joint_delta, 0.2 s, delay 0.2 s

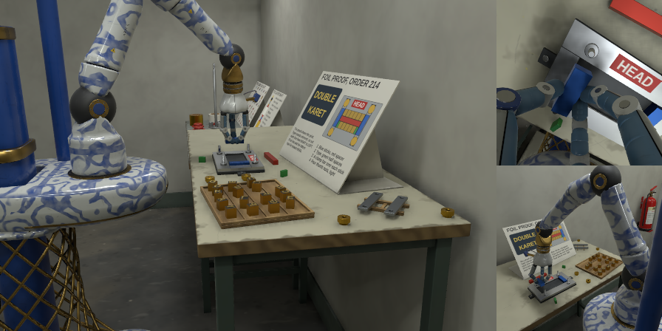R joints -25 19 -3 115 11 43 103, 437 184 69, 2 13 -99, 1 -99 -13, 13, tips 0 -27 146, 7 5 148, -7 5 147. Torso joints 507. Base. Camera 291 -1189 359, 13 96 -26, 99 -14 -2

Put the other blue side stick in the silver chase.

R443505474501427496598487t500510496i498493498m503493497 B500500500
